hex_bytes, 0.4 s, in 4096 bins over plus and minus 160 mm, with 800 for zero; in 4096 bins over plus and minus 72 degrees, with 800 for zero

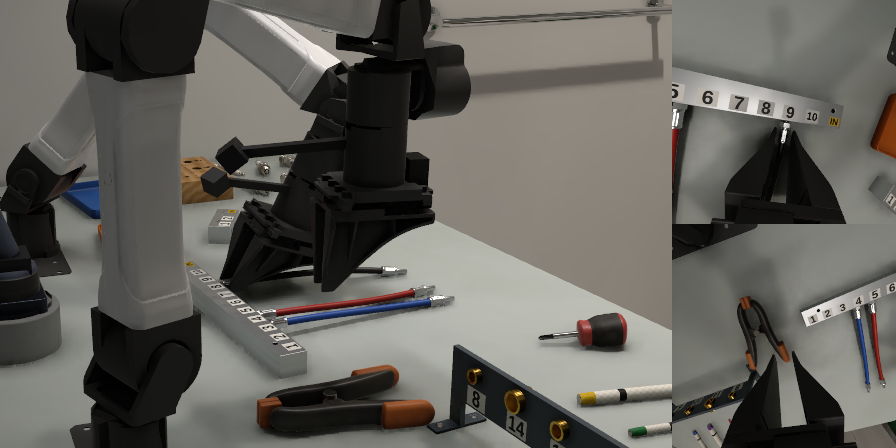R -4 359 984, -2 100 -1, -31 0 95, 21. L -114 457 1237, -41 91 -4, -48 -18 86, 20. Camera 1278, 1 30 95, 100 -2 0

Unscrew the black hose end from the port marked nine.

8007FF800800800800B8480780D7F094380E896AA4
